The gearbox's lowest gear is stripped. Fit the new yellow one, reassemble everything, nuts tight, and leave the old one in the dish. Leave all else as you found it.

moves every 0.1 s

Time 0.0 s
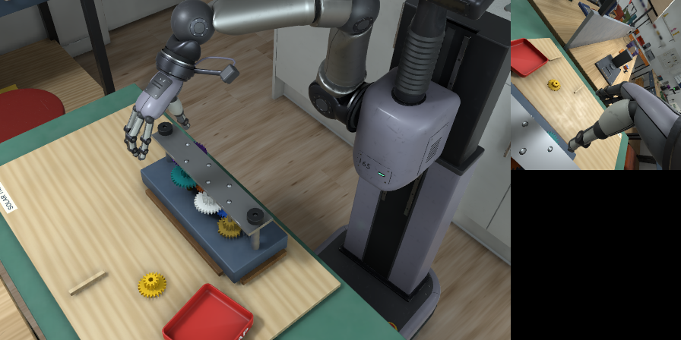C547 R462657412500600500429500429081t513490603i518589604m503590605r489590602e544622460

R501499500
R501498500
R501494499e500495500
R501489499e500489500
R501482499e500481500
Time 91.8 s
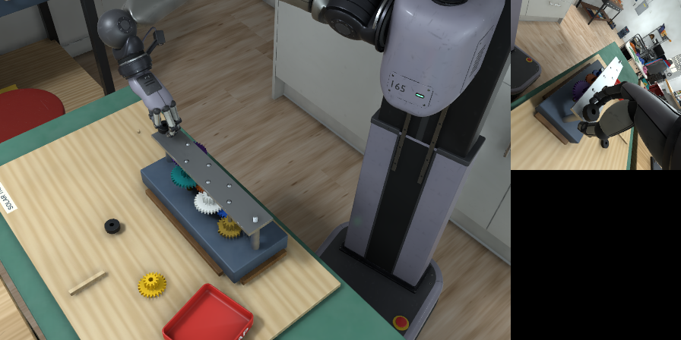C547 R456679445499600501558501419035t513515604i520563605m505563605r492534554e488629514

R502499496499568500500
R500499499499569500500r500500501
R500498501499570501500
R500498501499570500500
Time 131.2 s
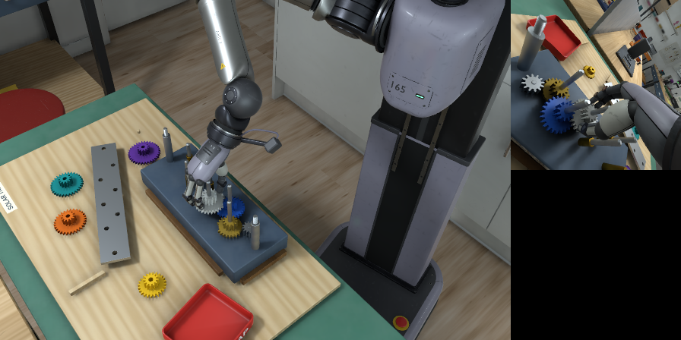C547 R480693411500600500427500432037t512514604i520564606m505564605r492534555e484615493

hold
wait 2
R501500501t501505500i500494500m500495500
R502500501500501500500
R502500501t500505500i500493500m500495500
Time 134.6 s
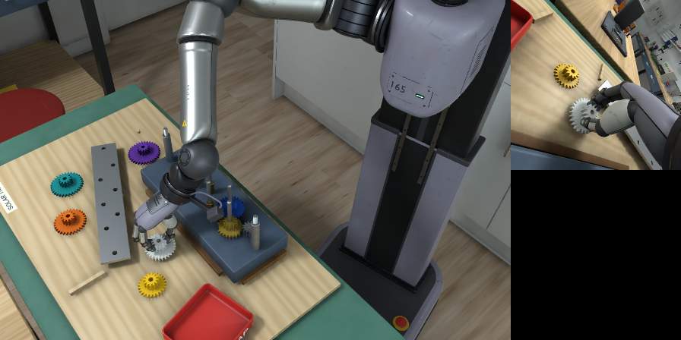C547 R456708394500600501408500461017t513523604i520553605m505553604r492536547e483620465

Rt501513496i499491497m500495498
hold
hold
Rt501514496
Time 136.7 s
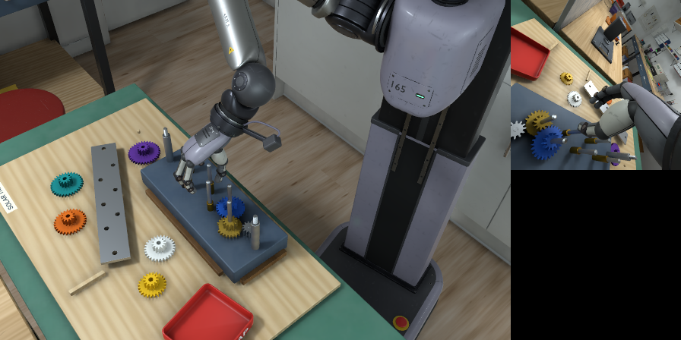C547 R481674405500600500408500460036t513515604i520564605m506564605r492534556e487603483

R540498517e502497507
R524525510500499500500
R511545504
R504550500
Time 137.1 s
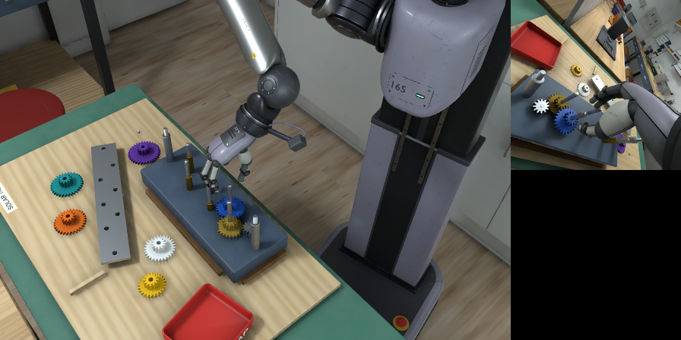C547 R489683409499600500409499460036t513515604i520564605m506564605r492534556e487604483

R502546499
R502538500
R502524500
hold
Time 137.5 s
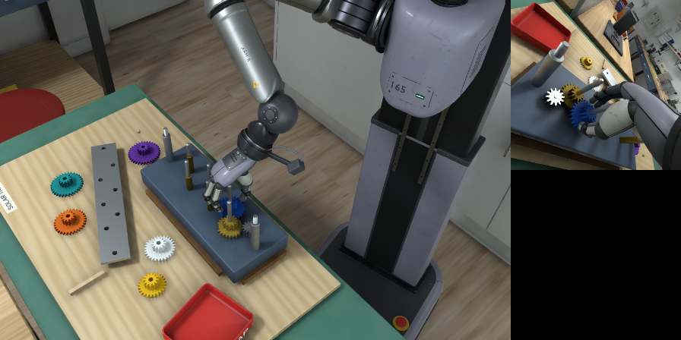C547 R490694409500600500409500459036t513515604i520564605m506564605r492534556e485609476

hold
hold
R501499500
Rt500504500i500496500m500496500
Rt500505500i500495500
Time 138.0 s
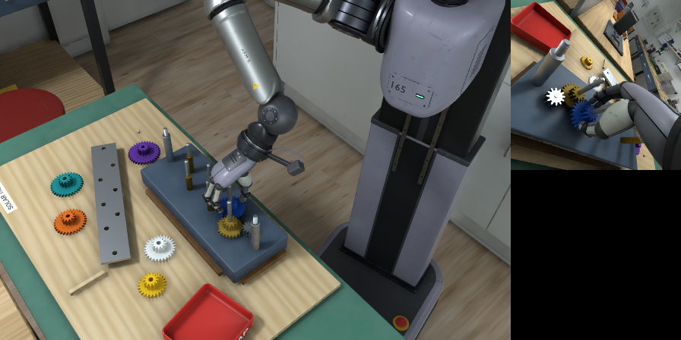C547 R490695409500600500409500459033t513517604i520562605m506562605r492534556e485609476

R501500500i500495500m500496500
Rt500504500i500495500m500496500
Rt500504500i500495500m500496500
Rt500504500i500494500m500496500
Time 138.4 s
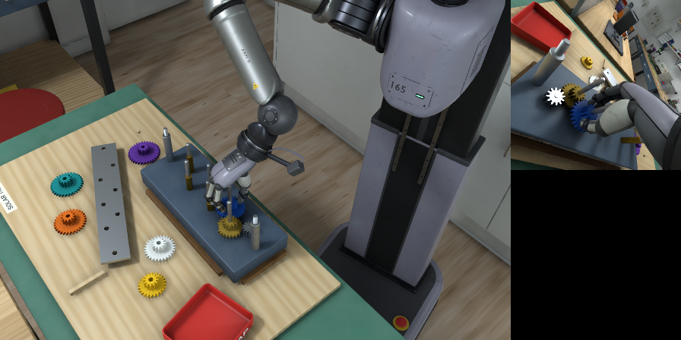C547 R489695409500600500409500459023t513521604i520556606m506557605r492534556e485609476

Rt500504500i500499500m500496500
Rt500504499i500497499m500499500
Rt501512497i499494498m500495498r500500498
Rt501518494i498490497m499492497
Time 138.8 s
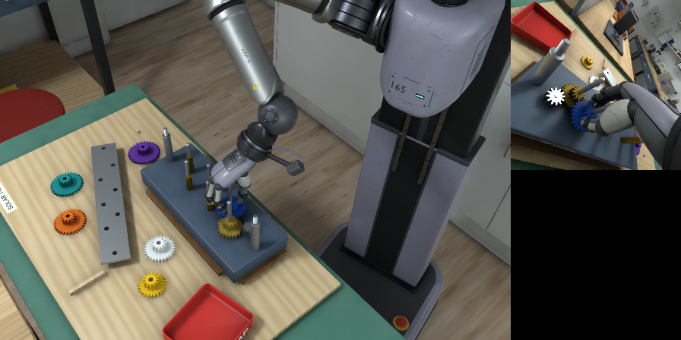C547 R490695409500600500409500459020t513523604i520555605m506556605r492534555e485609476

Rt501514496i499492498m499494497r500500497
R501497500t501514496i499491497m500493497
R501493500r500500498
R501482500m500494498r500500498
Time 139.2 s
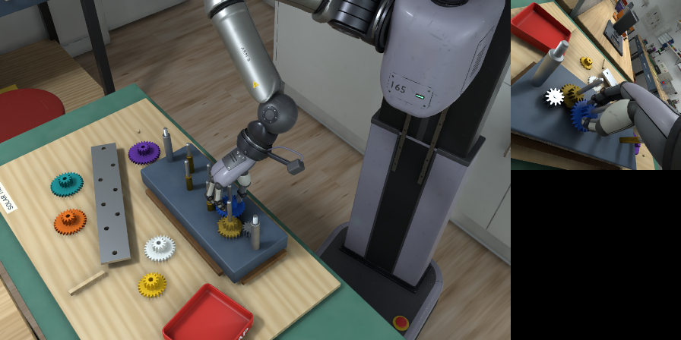C547 R490694409500600500409500459018t513524604i521554605m505555604r492534552e485609476

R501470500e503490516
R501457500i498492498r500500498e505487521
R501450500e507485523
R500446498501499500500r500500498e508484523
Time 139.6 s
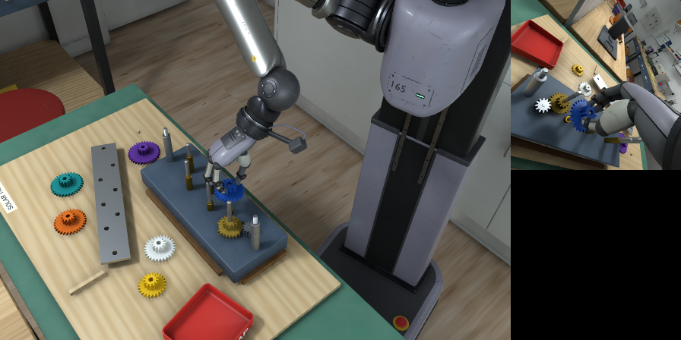C547 R489680409500600500409499459018t512524604i520554605m505554604r492534550e486605482

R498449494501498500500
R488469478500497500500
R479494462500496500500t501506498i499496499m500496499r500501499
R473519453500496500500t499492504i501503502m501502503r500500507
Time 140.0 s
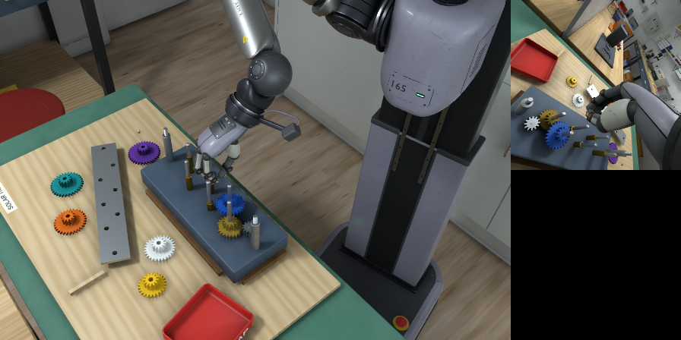C547 R486670403500600500410500457000t514537600i519546603m505549602r492534548e489600482

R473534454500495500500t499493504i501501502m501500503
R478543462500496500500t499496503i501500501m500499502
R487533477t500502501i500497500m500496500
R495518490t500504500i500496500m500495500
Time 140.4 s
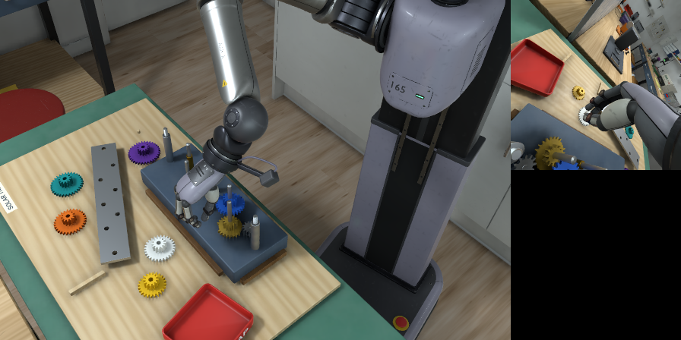C547 R477682389500600501412501453003t513531604i520547605m505548605r492534555e488604468

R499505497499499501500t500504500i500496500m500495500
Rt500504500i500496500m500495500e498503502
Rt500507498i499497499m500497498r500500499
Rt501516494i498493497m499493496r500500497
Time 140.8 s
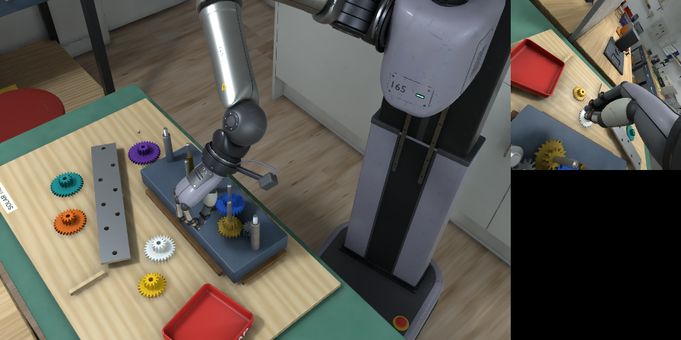C547 R477684389500600500412500452000t513536604i520543605m505543605r492534555e487605467

Rt502520491i498491496m499491495
R502494501t502515494i498493497m499494497
R503483503t501501498i500503500m500504500r500500501
R508473511500499500500t500484501i500515501m500516501r500500502
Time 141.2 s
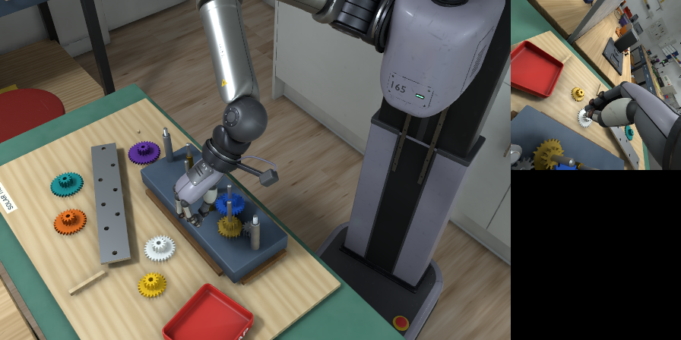C547 R477680389500600500412500452000t513538603i520545605m505544604r492534553e488605468

R518470527500498500500t500476501i501518501m500522501r500500503
R527476540500497500500i500517500m500517501
R531492547r500500501e498501544
R528512542501497500500e495511534
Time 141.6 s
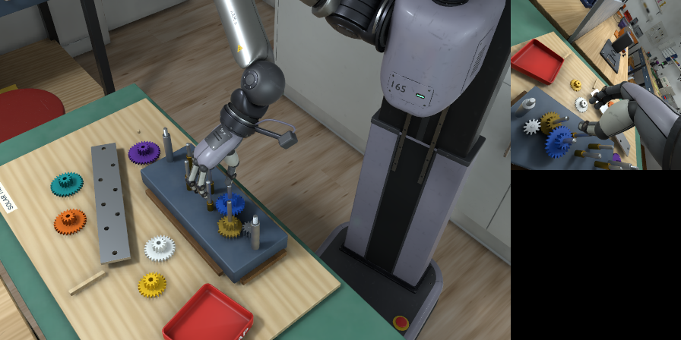C547 R486674403500600499414499449035t513516604i520563605m505564605r492534556e488601481

R520534530
R512546517501498500500
R506546508
R503535503500498499500
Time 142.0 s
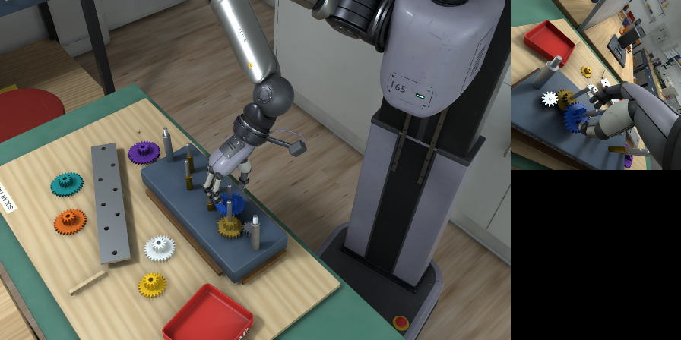C547 R489689409500600500415500447037t513515604i520564605m505564605r492534556e485607483

R502520501
R501509501500500500500
hold
R500500499
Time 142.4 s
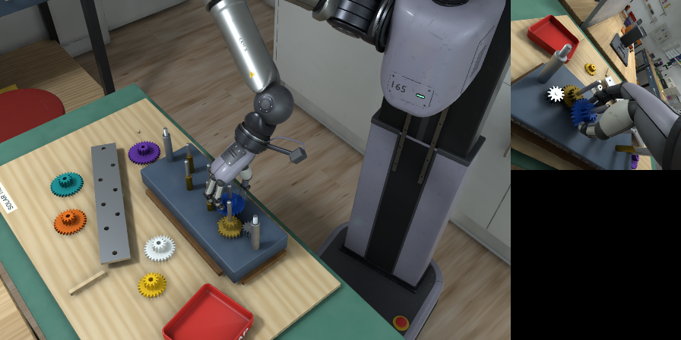C547 R490692409499600500415500447037t513515604i520564605m505564605r492533555e484609482

hold
Rt500505500i500495500m500495500
R499500498500502500500
R499501498500503500500t500505500i500495500m500495500
Rt500504500i500495500m500495500
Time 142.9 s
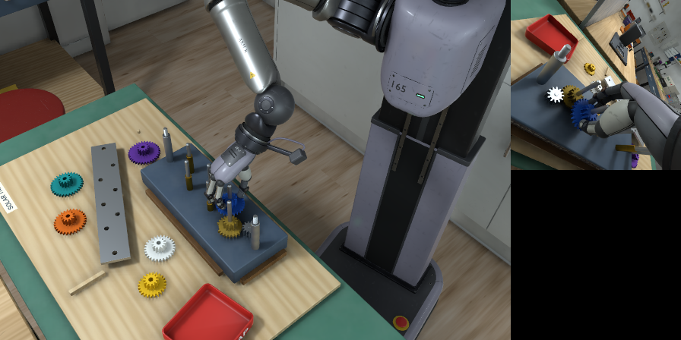C547 R490692409499600500415500448029t513518604i520560605m505560605r492533555e485609481

Rt500504500i500495500m500495500
R499500499i500495500m501495500
Rt500504500i499500500m501500500
Rt500506499i499497499m500496498r500501500
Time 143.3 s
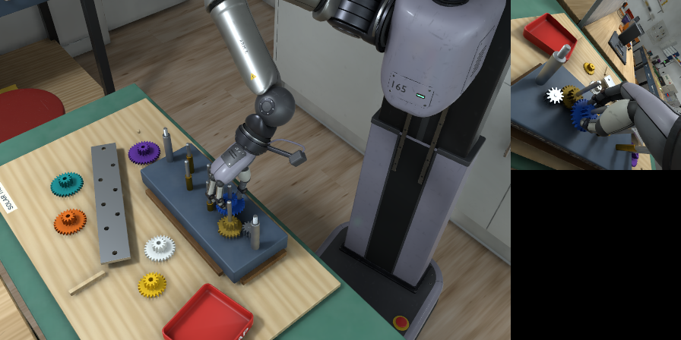C547 R490692409499600500414499449022t513522605i520557606m505557606r492533555e485609480

Rt501513496i499493497m499492496r500501498
Rt502520493i499488496m499488495r500500497
R499499499m500490496
R500496499r500500498
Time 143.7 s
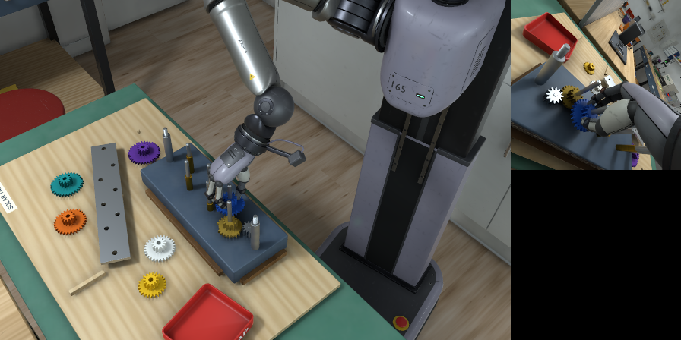C547 R489692409499600500414500449018t513524604i520554604m505554604r492533552e485609480

R500490499t502519494i498491498r500500498
R501478499r500500498
R501466499
R501456499r500501498
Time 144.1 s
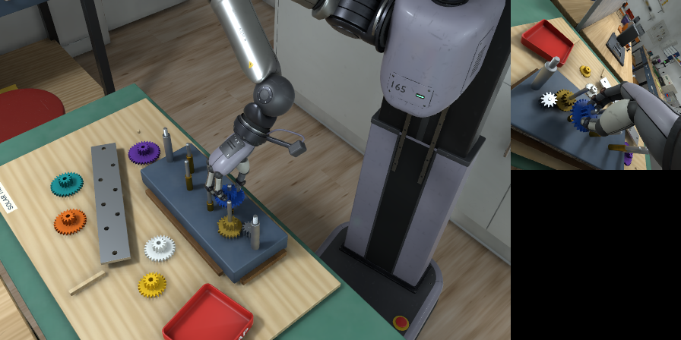C547 R489685409500600500414500449018t513523604i520554605m505554604r492533550e486607483

R500451498e508487519
R497450494
R492460485
R483484470500499500500t501515495i499493498m500494498r500501499
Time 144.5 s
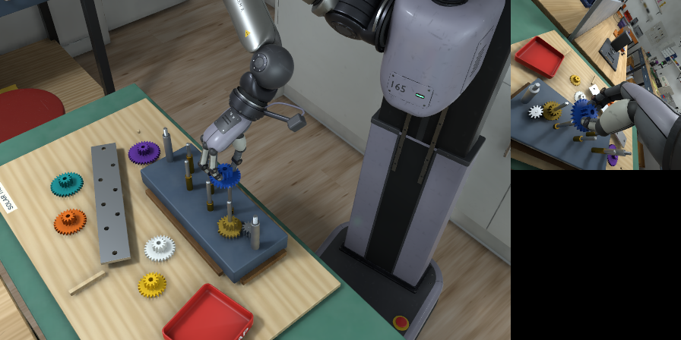C547 R487669406500600500414500449018t513524604i520554605m505554605r492534548e488602488

R477509458t501513496i499494498
R474529455t501514495i499493498
R476541458500499500500t501516494i498492497m500493497r499501499e495516453
R479549464t501519494i498491497m500492497e495522455
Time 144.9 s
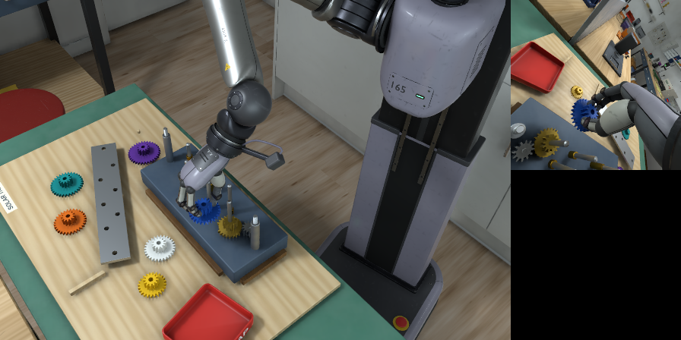C547 R478679391500600501414501448018t513524604i520554605m505554605r491536547e488602473

R482554469t501519494i498490497m500491497e495528458
R484556472499499500500e497531460
R486554475e499532464
R489548480e500531470
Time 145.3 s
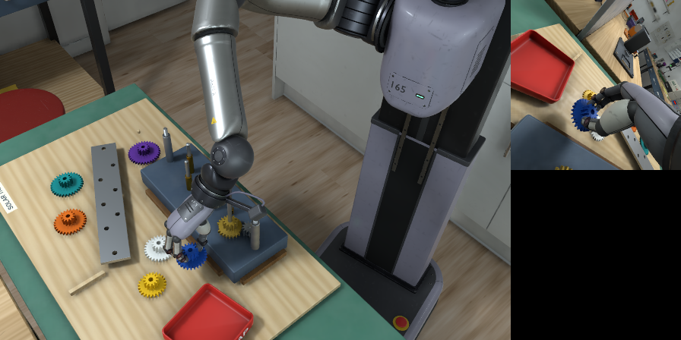C547 R472699381501600501415501448018t513524604i520554605m505554605r491536547e487612459

R493540486499499501500
R497529493
R500519497
R501509500t501517494i498491497
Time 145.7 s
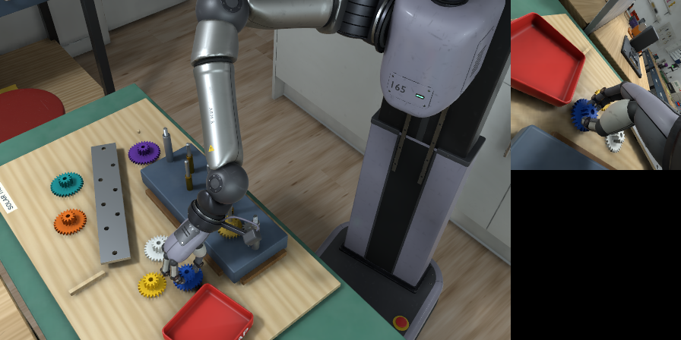C547 R471709378500600500415500447018t513524604i520554605m505554605r491536547e487620452

Rt501512497i499493498m500494498
hold
Rt501513496
hold
Rt501508498i499496499m500496499
Rt500501500i500499500m500499500
R501499500t500499500i500501500m500501500
Rt500498500i500502500m500503500
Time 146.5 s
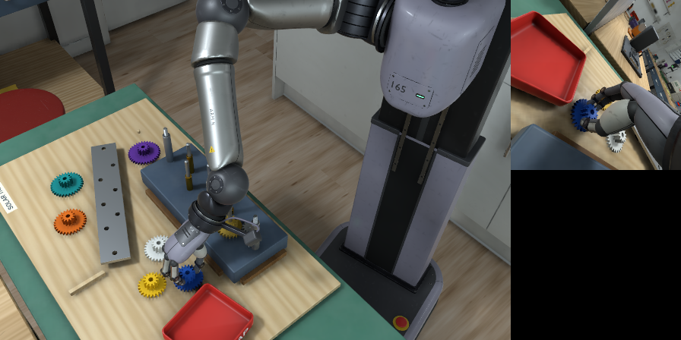C547 R471709379500600500415500447021t513522604i521556605m505556606r491536547e487620452

Rt500497500i500504500m500504500
Rt500494500i500506500m500507500r500499501
R502495500t500493500i499508500m500507500r500499504
R502484500500499500500t500495500i499505500r501498506
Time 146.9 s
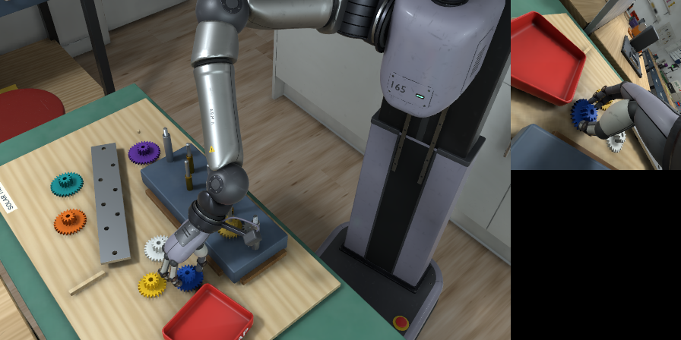C547 R471708379500600500415500447035t513516604i521563605m505563606r491535549e487620452

R504471502500498500500r501498505
R509459509500497500500r500499504
R515451516500496500500r500500503
R520448521500495500500e499471536
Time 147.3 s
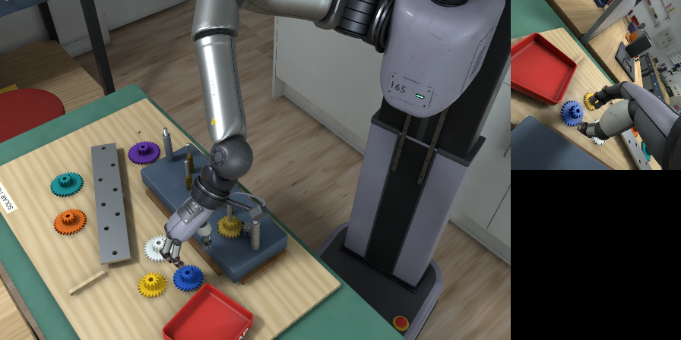C547 R474694382500600500417500444037t513514604i520564605m505564606r492534554e487612458

R522447522501494500500e501473538
R523447523501494500500r500500501e502476539
R524452525501494500500
R528464529501494500500
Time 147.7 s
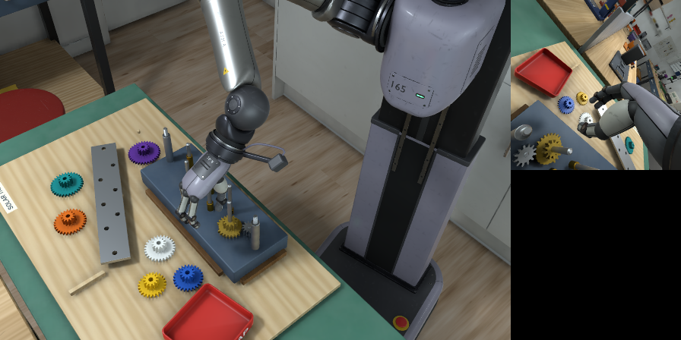C547 R481677390500600500422500438037t513514604i520564605m505564606r492534556e488603472

R528486529501494500500
R523516524500494500500
R516540516500495500500
R509551509500495499500e490522494
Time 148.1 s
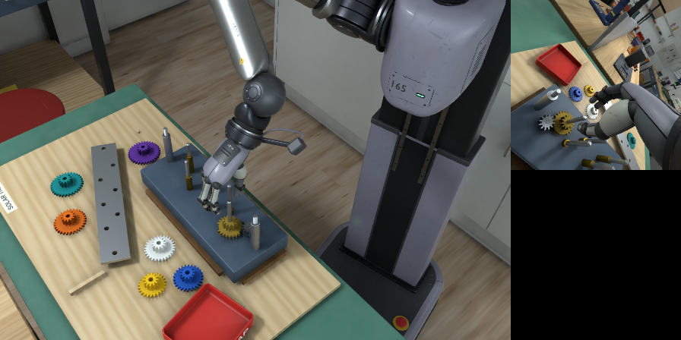C547 R489683398499600500426499433037t513514604i520564605m505564606r492534556e487604479

R505549504501496499500e491522488
R503541502501497500500e492521488
R502530500e494516490
R502516500e497509494
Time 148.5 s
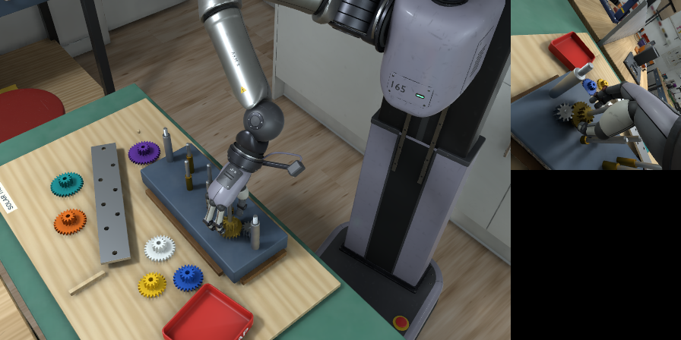C547 R489697399500600501428500430037t513514604i520564605m505564606r492534556e484611475

Re499503498
hold
R501500500
hold
Rt500505500i500495500m501494500
R502500500500501500500
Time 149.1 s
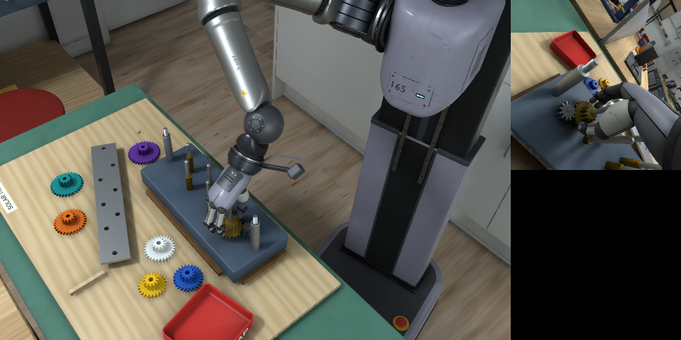C547 R489698399500600501428500430035t513515604i520563605m505563606r492534556e484612475

R502500501t500505500i500495500m500494500
R502500501500501500500t500504500i500494500m500494500
Rt500504500i500495500m500494500
Rt500504500i500494500m500494500
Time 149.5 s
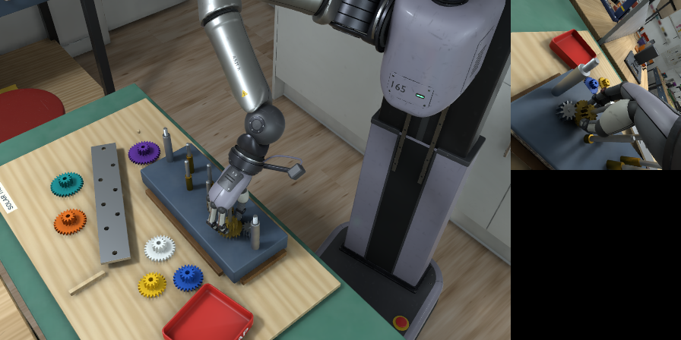C547 R490698399500600501428500431023t513520604i520556606m505556606r492534556e484612474

Rt500501500i500498500m500498499
Rt500509497i499495498m500495497r500500499
Rt501517495i498492497m499492496r500500497
Rt502521493i498489496m499490495
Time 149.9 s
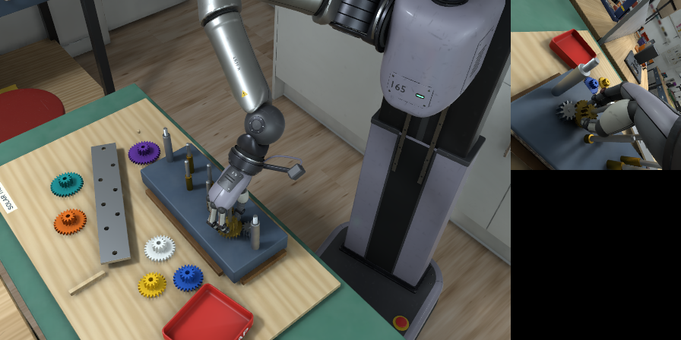C547 R490698399500600501428500431019t513523604i520554605m505554605r492534554e484612474

R502498500i498490497
R501496500t501514496i499492498m500492497r500500498
R501490500t500512497m501493498r500500498
R501480500r500500498
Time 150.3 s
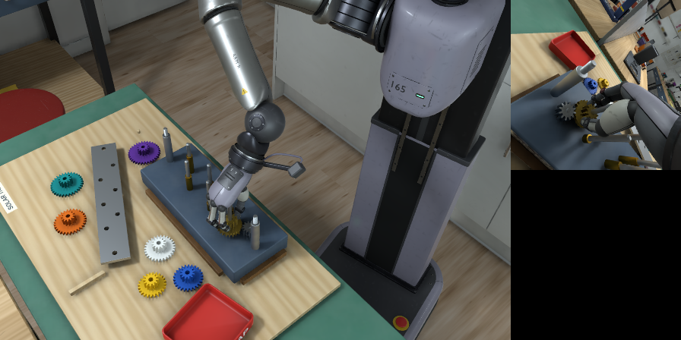C547 R490697399500600501428500431018t513523604i520554605m505554605r492534552e484611475

R501470500r500500498
R502460500
R502454500t501514496i498493498r500501498
R502451499500499500500
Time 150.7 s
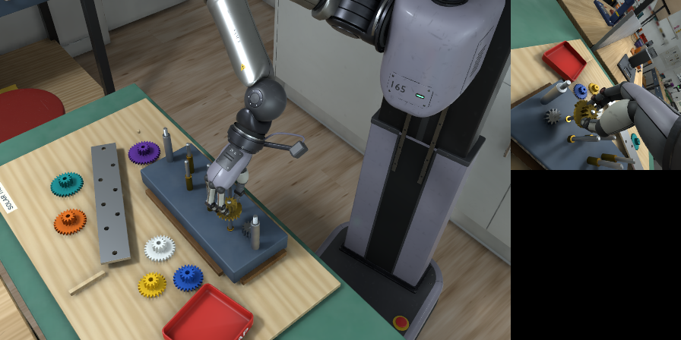C547 R490682399500600500428500431019t513523604i521554605m506554605r492534549e486606480

R500456492500497500500
R497472475500495500500r500501498
R494493458500493500500
R492514449500492500500e501505454
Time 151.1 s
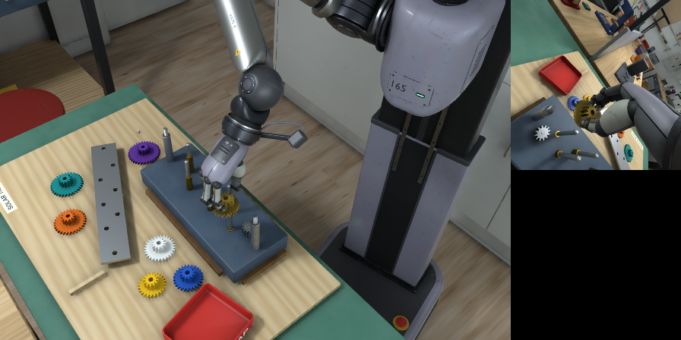C547 R489674393500600500431500427019t513523604i520554605m506554605r492535547e489601478

R492527447500491500500t502515496r500501500e500514450
R492534449500491500500t502517495i498491497m499491497e501520450
R493536450499491500500t502519494i498490497m499490496e503524451
R493536450499491500500t502520494e505528452
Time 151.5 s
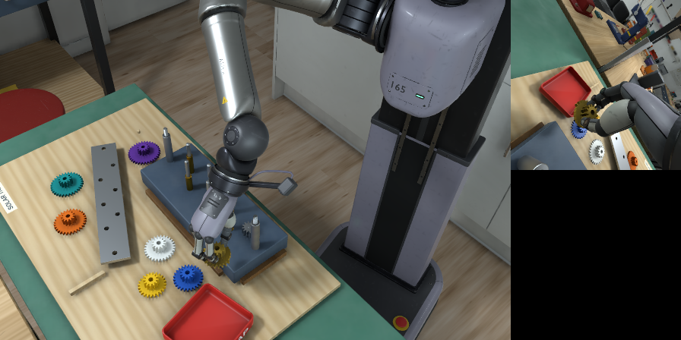C547 R485684374500600501439501420018t513523604i520554605m505553605r492536547e489606460

R493535452499492501500
R493533455499492501500
R495528461499493501500
R496522469499495500500
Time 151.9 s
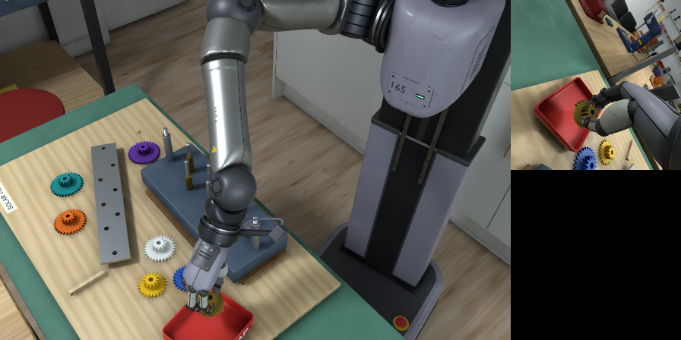C547 R482697357500600501448501414017t513524604i520554605m504553605r492536547e492616445

R498516479499496500500
R499509489
R500503496t501514495i498492497m500493497
Rt500513496
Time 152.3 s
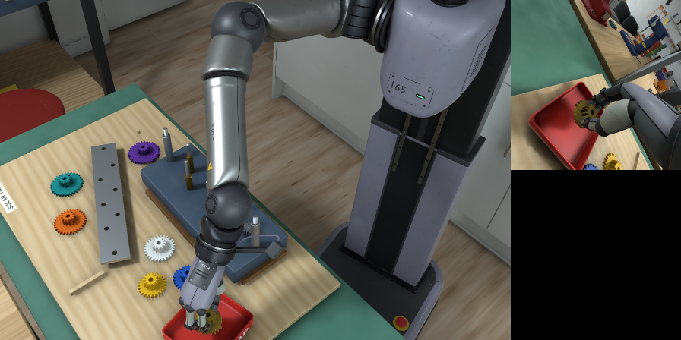C547 R482700353500600500450501413018t513523604i520554605m504553605r492536547e494621440

hold
Ri499493498m501494498
R501501500
R501507500
